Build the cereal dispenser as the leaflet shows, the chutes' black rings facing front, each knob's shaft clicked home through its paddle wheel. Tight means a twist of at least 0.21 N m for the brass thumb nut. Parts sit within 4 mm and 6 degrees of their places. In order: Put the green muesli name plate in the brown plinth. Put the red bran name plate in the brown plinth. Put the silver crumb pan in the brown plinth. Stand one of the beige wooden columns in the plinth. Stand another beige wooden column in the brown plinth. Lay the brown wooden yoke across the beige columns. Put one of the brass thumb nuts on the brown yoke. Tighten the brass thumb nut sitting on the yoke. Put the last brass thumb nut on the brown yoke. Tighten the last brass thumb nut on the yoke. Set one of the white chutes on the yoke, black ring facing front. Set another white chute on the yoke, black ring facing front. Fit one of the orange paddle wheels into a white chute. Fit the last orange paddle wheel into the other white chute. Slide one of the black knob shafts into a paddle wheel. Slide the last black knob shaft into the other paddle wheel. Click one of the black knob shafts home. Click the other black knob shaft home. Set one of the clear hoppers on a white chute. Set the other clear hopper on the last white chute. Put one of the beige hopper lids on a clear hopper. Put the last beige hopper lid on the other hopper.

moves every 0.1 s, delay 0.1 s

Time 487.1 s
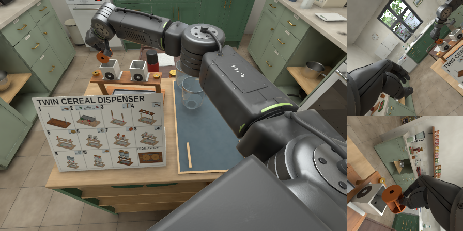C552 R430584398503583556401493515000t513536604i514545605m505538553r491536547l482535543e517549333 L361544295490593536500536407016t513475605i520447605m505446606r492466555l482467550e378538189 E467552

R503502498501498500500
R504505498502496500500
R505506498
hold
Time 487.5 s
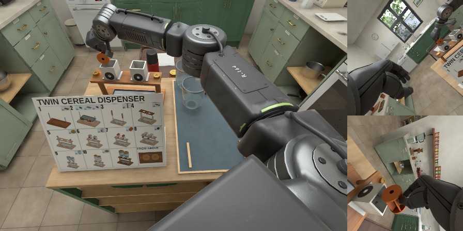C552 R430585397501582557401493512000t513536604i514545605m505538553r491536547l482535543e518550334 L361544295490593536500536407016t513475605i520447605m505446606r492466555l482467550e378538189 E467552

R503501499
hold
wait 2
R501501499
R501503499e496499499
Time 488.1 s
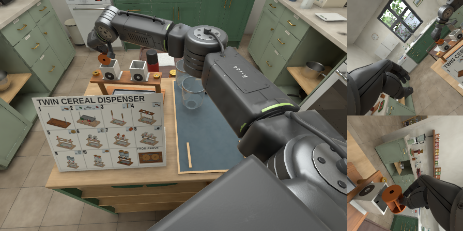C552 R431586398501582557401493511000t513536604i514545605m505538553r491536547l482535543e518550334 L361544295490593536500536407016t513475605i520447605m505446606r492466555l482467550e378538189 E467552

R501505499501500499500
R502506499
R502507499
R502507499
